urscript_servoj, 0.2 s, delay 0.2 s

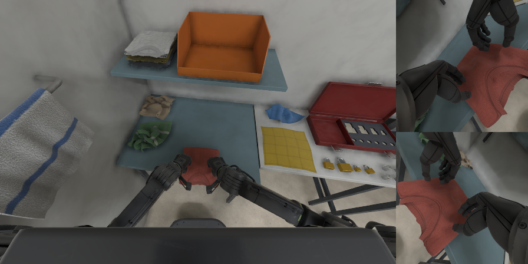R joints 7 35 -57 122 -6 -65 48, 364 -64 840, 8 2 -100, 94 34 8, 27, tips 12 20 105, 18 59 105, 3 59 105, -10 58 103, -23 58 92. L joints -8 18 -35 119 -3 -61 19, 378 51 837, 9 -3 -100, -91 40 -9, 23, tips 13 -22 105, 17 -57 105, 3 -58 105, -11 -57 102, -23 -57 92. Torso joints 812. Base. Head 0 54. Camera 125 0 1472, 58 0 -81, 0 -100 0
servoj([0.1230, 0.6136, -0.9932, 2.1340, -0.0984, -1.1390, 0.8417]) # right
rq_move(170) # right
set_thumb([0.012, 0.020, 0.105]) # right
set_index([0.018, 0.059, 0.105]) # right
set_middle([0.003, 0.059, 0.105]) # right
set_ring([-0.010, 0.058, 0.103]) # right
set_little([-0.023, 0.058, 0.092]) # right
servoj([-0.1376, 0.3188, -0.6182, 2.0737, -0.0511, -1.0656, 0.3296]) # left
rq_move(182) # left
set_thumb([0.013, -0.022, 0.105]) # left
set_index([0.017, -0.057, 0.105]) # left
set_middle([0.003, -0.058, 0.105]) # left
set_ring([-0.011, -0.057, 0.102]) # left
set_little([-0.023, -0.057, 0.092]) # left
set_torso([0.812])
set_base([0.000, 0.000, 0.0000])
set_head([0.0002, 0.9503])

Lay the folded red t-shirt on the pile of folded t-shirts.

servoj([0.0323, 0.7368, -0.9101, 2.2525, -0.1768, -1.1117, 0.9362]) # right
rq_move(162) # right
set_thumb([0.013, 0.018, 0.105]) # right
set_index([0.018, 0.060, 0.105]) # right
set_middle([0.003, 0.060, 0.105]) # right
set_ring([-0.010, 0.060, 0.103]) # right
set_little([-0.023, 0.063, 0.092]) # right
servoj([-0.4667, 0.2411, -0.5762, 2.1440, -0.5283, -0.6820, 0.5247]) # left
rq_move(139) # left
set_thumb([0.013, -0.013, 0.105]) # left
set_index([0.017, -0.066, 0.105]) # left
set_middle([0.003, -0.067, 0.105]) # left
set_ring([-0.011, -0.067, 0.102]) # left
set_little([-0.023, -0.068, 0.091]) # left
set_head([0.0012, 0.9502])
